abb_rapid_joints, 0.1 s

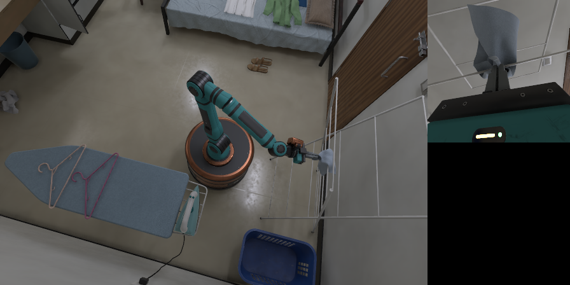R joints -67 -20 129 103 31 -111, 176 563 1040, -13 98 -17, -99 -14 0, 2. Camera 750 101 2223, -39 -8 -92, -25 97 2
MoveAbsJ [-67.2,-19.9,128.9,102.6,31.0,-110.7], vmax, fine, tool0;
g_MoveTo 2.1;

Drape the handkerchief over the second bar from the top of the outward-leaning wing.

MoveAbsJ [-67.5,-18.2,131.6,109.5,31.9,-118.8], vmax, fine, tool0;
g_MoveTo 0.0;
